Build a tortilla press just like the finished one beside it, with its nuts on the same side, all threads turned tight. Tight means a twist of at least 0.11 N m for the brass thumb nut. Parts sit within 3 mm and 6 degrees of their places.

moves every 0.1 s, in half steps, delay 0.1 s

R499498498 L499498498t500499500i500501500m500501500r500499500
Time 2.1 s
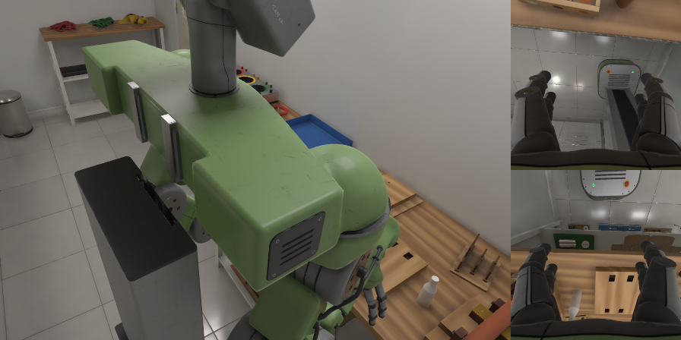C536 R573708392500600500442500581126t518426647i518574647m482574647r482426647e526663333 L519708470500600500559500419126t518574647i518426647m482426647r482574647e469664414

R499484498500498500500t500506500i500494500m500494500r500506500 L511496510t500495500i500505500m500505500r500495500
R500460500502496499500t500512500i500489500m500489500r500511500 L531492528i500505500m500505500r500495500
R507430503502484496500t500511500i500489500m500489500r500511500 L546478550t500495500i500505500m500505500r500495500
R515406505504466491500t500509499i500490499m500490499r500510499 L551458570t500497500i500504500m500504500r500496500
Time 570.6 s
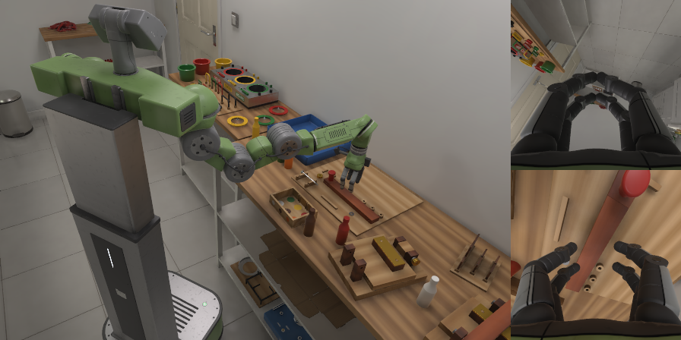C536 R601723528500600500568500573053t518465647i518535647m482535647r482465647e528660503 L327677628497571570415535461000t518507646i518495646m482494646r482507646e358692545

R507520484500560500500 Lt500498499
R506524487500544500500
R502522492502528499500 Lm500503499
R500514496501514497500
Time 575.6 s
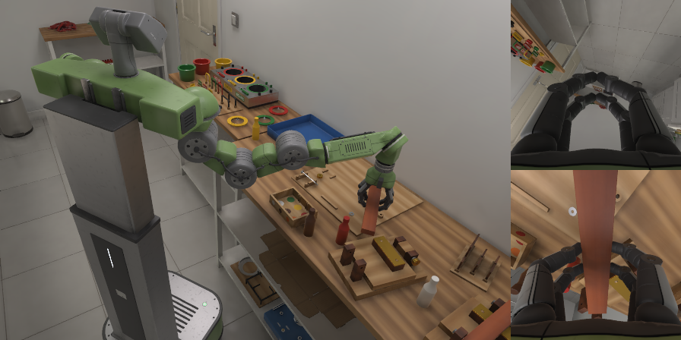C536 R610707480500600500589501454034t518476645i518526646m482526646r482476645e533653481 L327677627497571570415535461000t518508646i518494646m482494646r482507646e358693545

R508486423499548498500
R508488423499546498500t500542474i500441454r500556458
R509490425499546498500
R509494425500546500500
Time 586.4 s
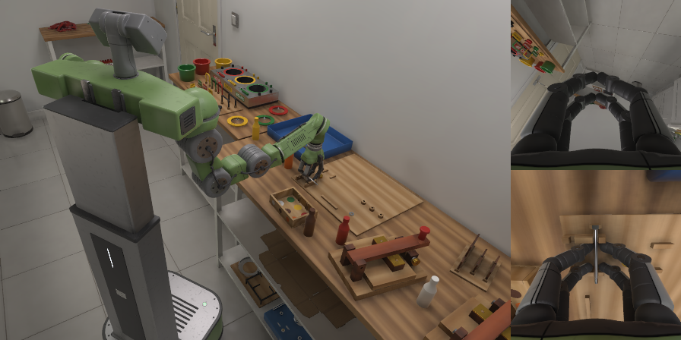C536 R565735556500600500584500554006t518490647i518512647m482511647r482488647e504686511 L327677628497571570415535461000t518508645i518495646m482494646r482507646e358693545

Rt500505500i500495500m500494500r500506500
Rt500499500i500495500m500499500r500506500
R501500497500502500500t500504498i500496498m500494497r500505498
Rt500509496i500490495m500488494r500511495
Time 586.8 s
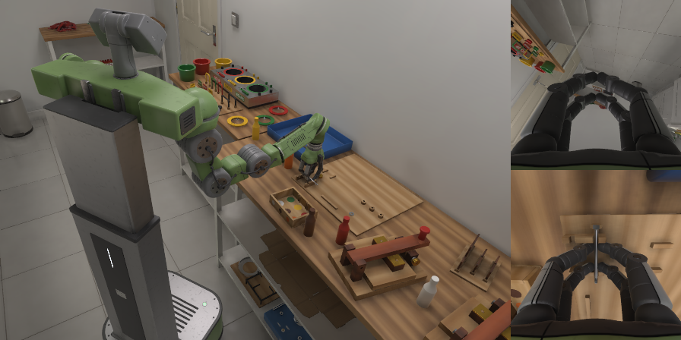C536 R565735556500600500584500554003t518491647i518510647m482509648r482490648e504686511 L327677628497571570415535461000t518508645i518495646m482494646r482507646e358693545

Rt500514494i500485492m500482491r500516491
Rt500513494i500484492m500482491r500517491
hold
Rr500515492
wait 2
R499476498
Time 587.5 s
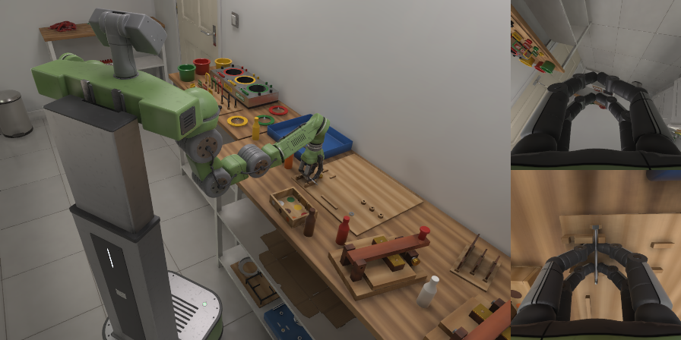C536 R565735556500600500584500554001t518492647i518509646m482508647r482492646e504686511 L327677628497571570415535461000t518508645i518495646m482494646r482507646e358693545

R500452496501500497500
R505430485507500491500
R511418468514502485500t500509496i500490496m500488495r500511496
R522414440518504475500
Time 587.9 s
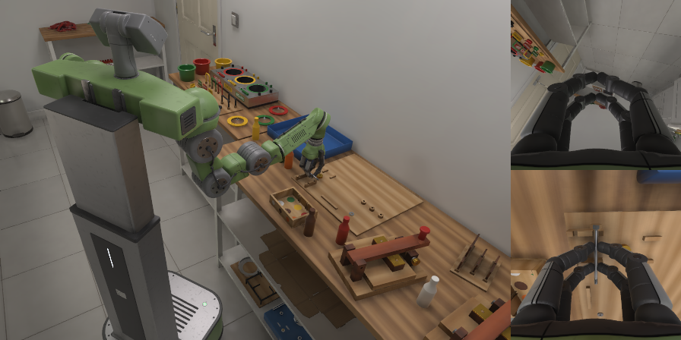C536 R567724554504600504584494554001t518492647i518509646m482508646r482491646e502682508 L327677628497571570415535461000t518508645i518495646m482494646r482507646e358693545

R532420413521506469500t500510495i500488494m500486494r500513494
R538432396521508469500t500511495i500486493m500485493r500515493
R537446387518508471500t500512494i500484492m500483492r500517492
R533458383511508472500r500516492
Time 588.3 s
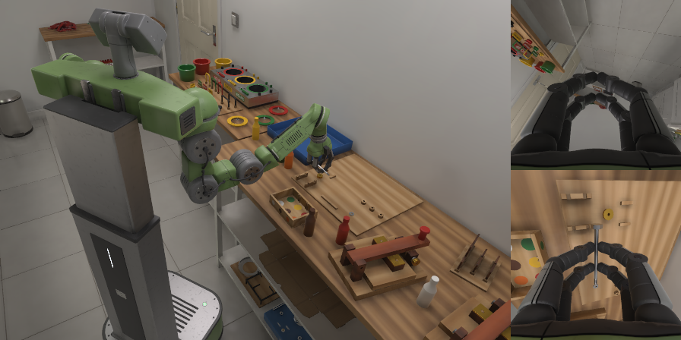C536 R575707533529594519582465546001t518493647i518509646m482508646r482491647e495686495 L327677627497571570415535461000t518508645i518495646m482494646r482507646e358693545

R528464379508508474500i500484493
R521470376506508478500
R515478372505508481500
R507486370502508487500
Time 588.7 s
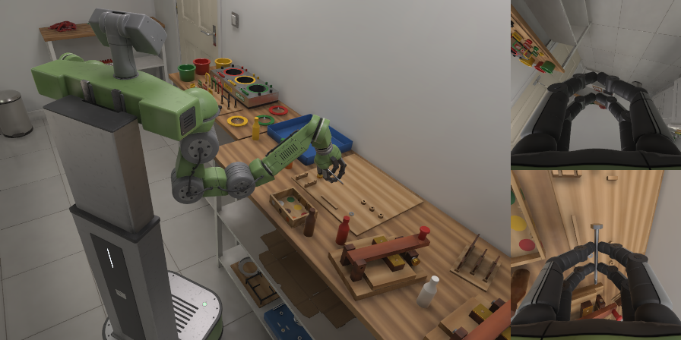C536 R581700506546586522577449539001t518493646i518509646m482508646r482491646e490691484 L327677628497571570415535461000t518508645i518495646m482494646r482507646e358693546

R502492371499508494500
R496500372498508501500t500508496i500489495m500488495r500511495
R491506375499508510500t500509496i500487494m500487494r500513494
R486516390500508519500t500511495i500485493m500485493r500514493
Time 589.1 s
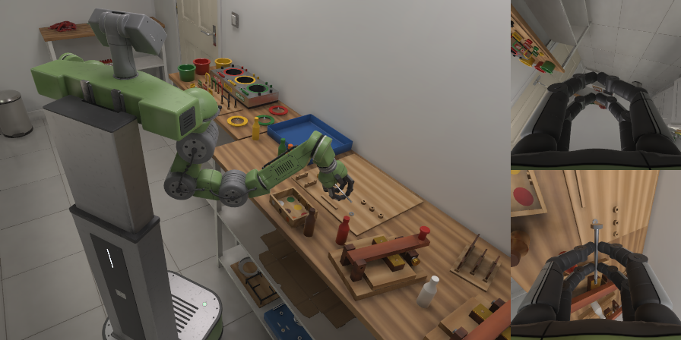C536 R580700482548586520578448535001t518493646i518510646m482508647r482491646e489690476 L327677628497571570415535461000t518508645i518495646m482494646r482507646e358693546

R485522409502506522500t500512494i500484492m500483492r500516492
R486530429504504526500 Lm500504499
R488532444503504528500i500484493
R492538458505504532500
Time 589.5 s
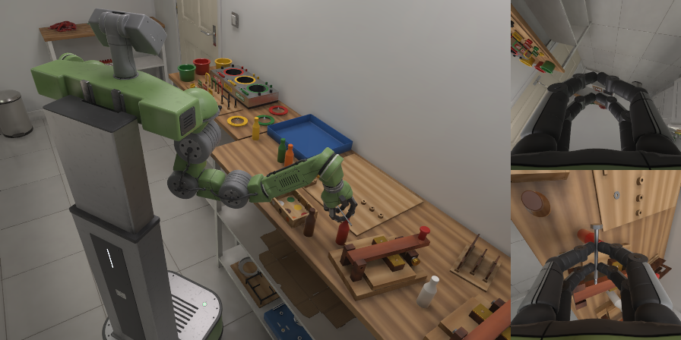C536 R577707463530593521588465531000t518493646i518509646m482508647r482491646e493684470 L327677627497571570415535461000t518508645i518495646m482494646r482507646e358693546

R496542470505502532500t500510495i500486494m500485493r500514493
R496540481506502529500t500508496i500489495m500488495r500511495
R497532490504502523500
R498518497503500512500
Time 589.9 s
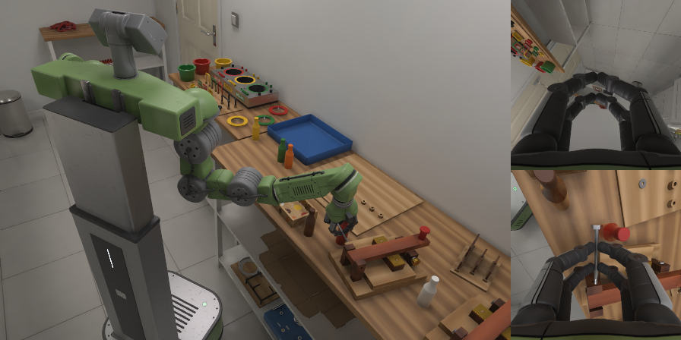C536 R576714458512596524594481528001t518493646i518510646m482508647r482491646e500678467 L327677627497571570415535461000t518508645i518495646m482494646r482507646e358693546

hold
hold
hold
hold
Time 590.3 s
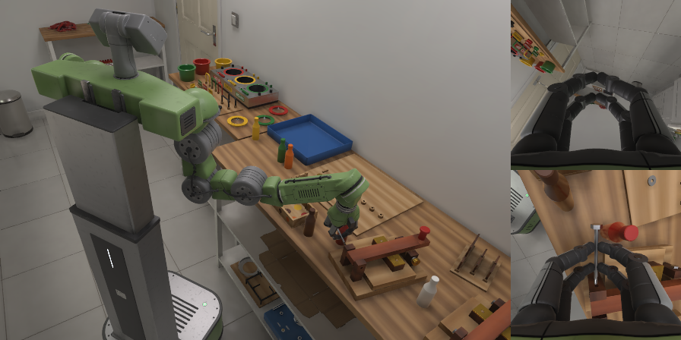C536 R576716458508596525595484528001t518493646i518510646m482508647r482491646e501678466 L327677627497571570415535461000t518508645i518495646m482494646r482507646e358693546

hold
R500502496500498500500
R499504491500494500500
R501502490
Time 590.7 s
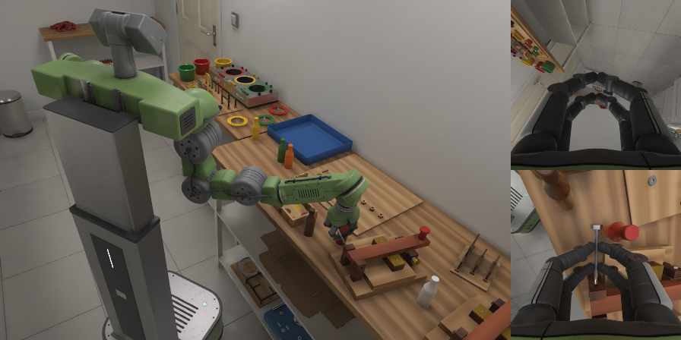C536 R576717457508596525594484531001t518493646i518510646m482508647r482491646e501678466 L327677627497571570415535461000t518508645i518495646m482494646r482507646e358693546

R502498492
hold
R498496497
R498494497
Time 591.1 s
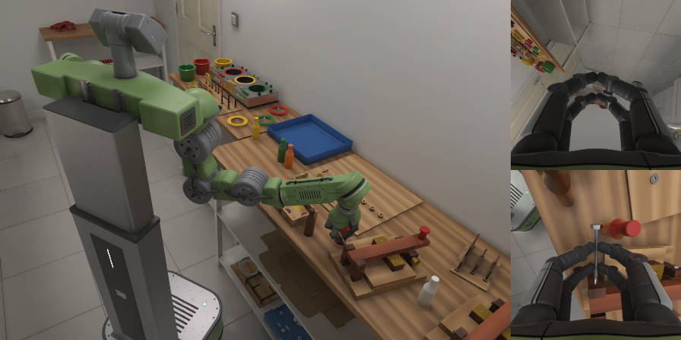C536 R576716456508596525594484531001t518493646i518510646m482508647r482491646e502678465 L327677627497571570415535461000t518508645i518495646m482494646r482507646e358693546

R498496497497500499500 Lm500503498
R499502498489500497500
R499508498482500492500 Lr500497499
R499510498479500492500 Lm500503499
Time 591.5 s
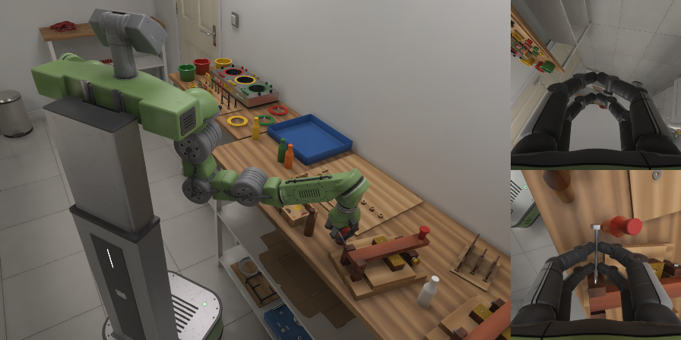C536 R576717456510598518593484532001t518493646i518510646m482508647r482491646e501680467 L327677627497571570415535461000t518508645i518495646m482494646r482507646e358693546

R499508498480500493500
R499504498486500497500
hold
hold
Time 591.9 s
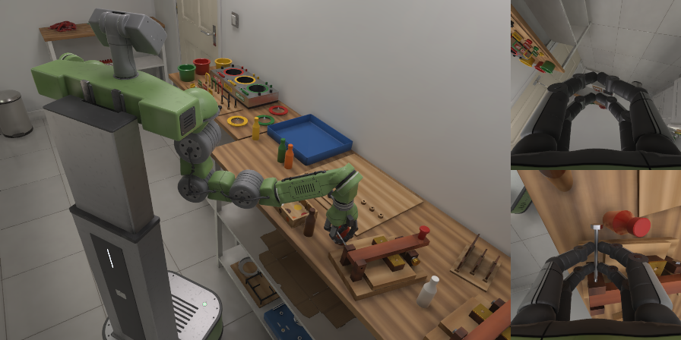C536 R576718455513599508593485534001t518493646i518510646m482508647r482491646e499684469 L327677628497571570415535461000t518508645i518495646m482493646r482507646e358693546

hold
Lm500504499
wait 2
R499498494505500501500t500507497i500490496m500489495r500509496
R500498488511498503500t500506498i500492497m500491496r500508497 Lr500496498
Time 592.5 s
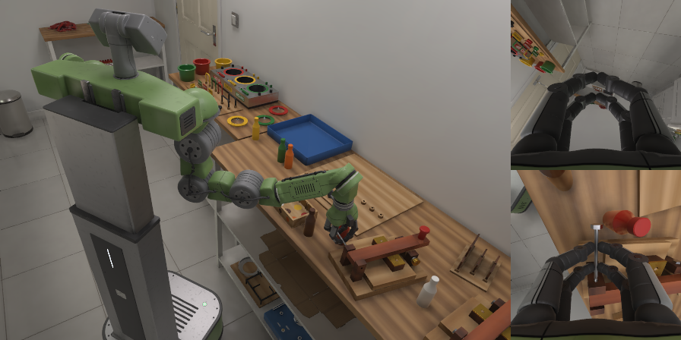C536 R577718455513599510593485533001t518493646i518510646m482508647r482491646e500683469 L327677628497571570415535461000t518508645i518495646m482494646r482507646e358693546

R502498487t500505498r500507497
R501500490500500500500i500493497m500493497
R500500493493500497500t500505498i500494497r500506497
R500500496491500496500i500494498r500506498
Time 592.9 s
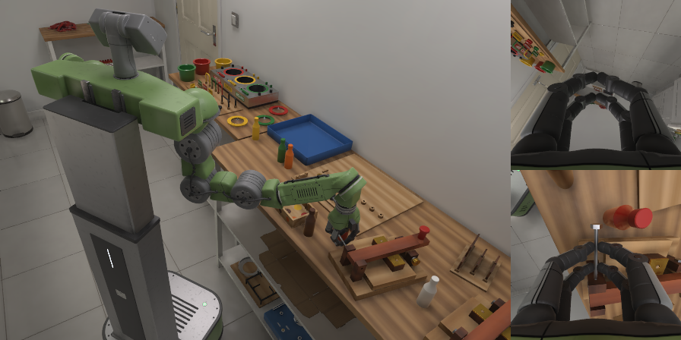C536 R577718453513599510593484534002t519492647i518510646m482508647r482490647e500683468 L327677627497571570415535461000t518508645i518495646m482494646r482507646e358693546

R498500497493500497500
Ri500493497r500508497
Rt500506498i500492497m500492497
hold
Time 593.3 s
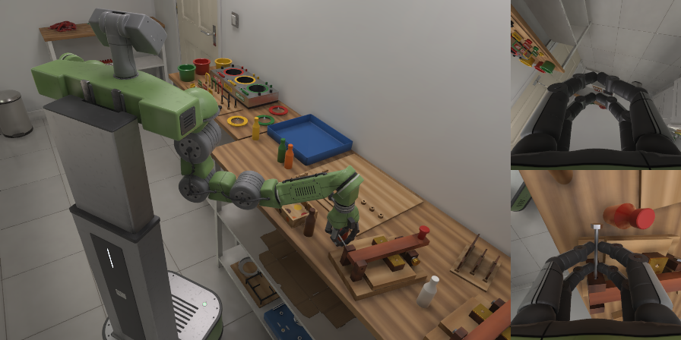C536 R577719453514599509592484535002t519492647i518510646m482508647r482490647e500684468 L327677628497571570415535461000t518508645i518495646m482494646r482507646e358693546

hold
hold
R502500492497500499500
R503500486495500499500 Lt500497499
R502500487t500505497i500493497m500493497r500507497
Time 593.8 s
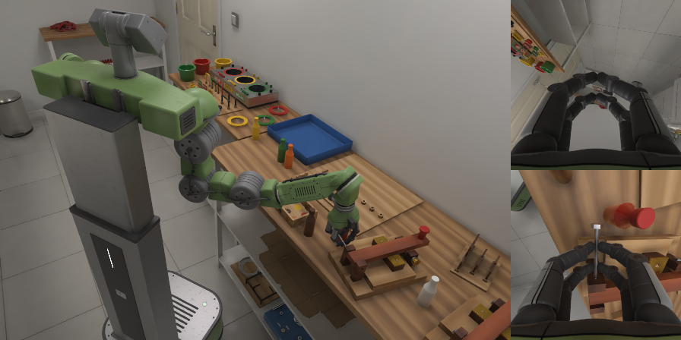C536 R577719452514599507592484535002t519492647i518510646m482508647r482490647e500685468 L327677628497571570415535461000t518508645i518495646m482494646r482507646e358693546

R501500490t500504498i500494498m500494498r500506498
R501500490 Lm500503498
R499500491497500499500r500505498
hold
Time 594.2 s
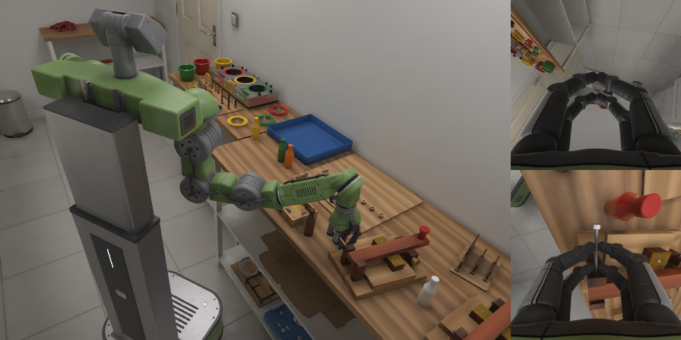C536 R578719450514599506592485535002t519492647i518510647m482509647r482490647e501685468 L327677627497571570415535461000t518508646i518495646m482494646r482507646e358693546

R499500498 Lr500497499
hold
R499498498
hold
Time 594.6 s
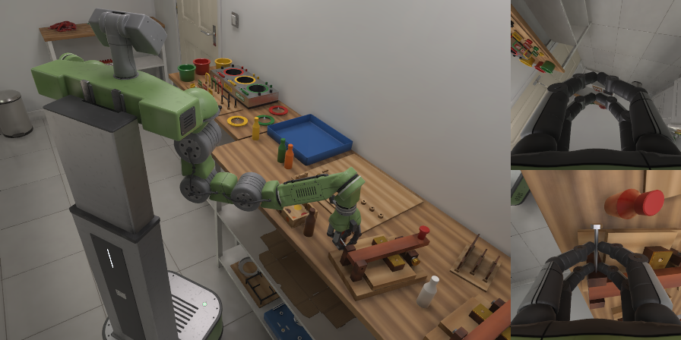C536 R578719449514599505592485535002t519492647i518510647m482509647r482491647e501685468 L327677628497571570415535461000t518508646i518495646m482494646r482507646e358693546

hold
Rt500503499i500496498m500495498r500504498
Rt500501499i500498499m500498499r500501499
Rt500499500i500501500m500501500r500499500
Rt500499500i500501500m500501500r500499500
Rt500498500i500502500m500502500r500498500
